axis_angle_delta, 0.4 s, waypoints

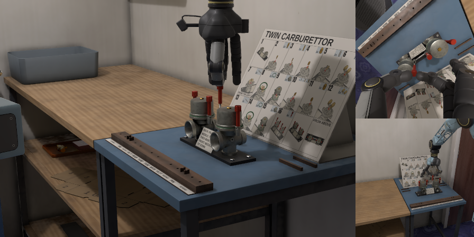R 753 79 972, -2 1 -100, 76 65 -2, 7, tips 0 -17 158, 30 95 177, 0 13 160, -30 95 177. Base. Camera -172 -953 1232, 59 77 -24, 79 -62 -3

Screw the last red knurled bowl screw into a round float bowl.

position: 0.0 0.0 -0.4; rotation: 0.28 -0.59 -0.76 0.7; gripper: 0.0; thumb: 0.0 0.7 -0.4; index: 0.0 0.0 0.0; middle: 0.0 -0.8 -0.5; ring: 0.0 0.0 0.0
base: 0.0 0.0 0.0
